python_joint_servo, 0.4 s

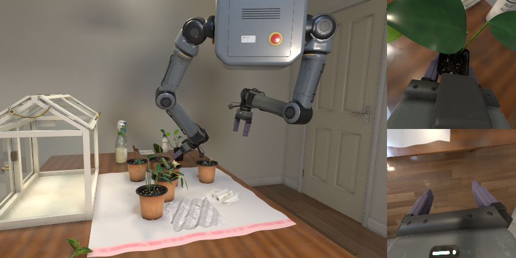R joints 1 -5 -35 102 16 -100 81, 384 21 198, 4 16 -99, 87 48 12, 94. L joints 20 32 -74 69 36 -77 98, 438 385 31, 31 70 -64, 91 -41 0, 51. Torso joints 655. Base. Camera -1074 120 405, 98 11 -14, 12 -99 2
right.servo_j([0.025, -0.093, -0.616, 1.788, 0.272, -1.738, 1.411])
right.gripper.move(0.094)
left.servo_j([0.353, 0.558, -1.291, 1.199, 0.633, -1.348, 1.706])
left.gripper.move(0.051)
torso.move(0.655)
base.move(0.000, 0.000, 0.000)

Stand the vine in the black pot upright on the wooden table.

left.servo_j([0.351, 0.557, -1.291, 1.198, 0.634, -1.347, 1.707])
left.gripper.move(0.068)
